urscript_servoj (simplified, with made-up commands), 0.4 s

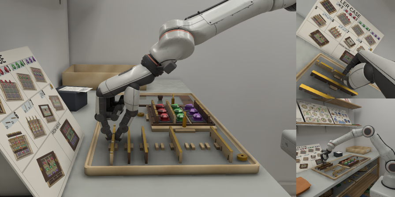R joints -16 29 85 -39 33 34, 793 172 48, 9 -1 -100, 99 -9 9, 0, tips 22 56 176, 23 79 178, 9 62 102, -14 57 91, -30 56 83. Torso joints 373. Base. Camera 765 954 332, -7 -97 -23, -100 7 2
servoj([-0.2780, 0.5127, 1.4852, -0.6728, 0.5806, 0.5982])
rq_move(255)
set_thumb([0.022, 0.056, 0.176])
set_index([0.023, 0.079, 0.178])
set_middle([0.009, 0.062, 0.102])
set_ring([-0.014, 0.057, 0.091])
set_little([-0.030, 0.056, 0.083])
set_torso([0.373])
set_base([0.000, 0.000, 0.0000])

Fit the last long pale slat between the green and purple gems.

servoj([-0.2782, 0.5090, 1.4793, -0.6673, 0.5901, 0.5864])
set_thumb([0.022, 0.070, 0.171])
set_index([0.025, 0.065, 0.173])
set_middle([0.009, 0.062, 0.096])
set_ring([-0.014, 0.057, 0.085])
set_little([-0.029, 0.057, 0.078])
set_base([0.000, 0.000, -0.0001])
